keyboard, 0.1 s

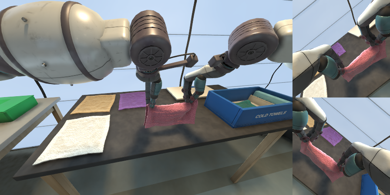R 201 220 381, 1 100 -1, -34 1 94, 0, tips 21 57 149, 32 66 153, 6 68 153. L 24 218 349, 0 100 0, 3 0 -100, 0, tips 22 -51 152, 29 -72 154, 6 -69 152. Base. Head -11 29. Camera 406, 0 48 88, 100 0 0

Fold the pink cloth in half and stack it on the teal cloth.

B 0 -1 0.0
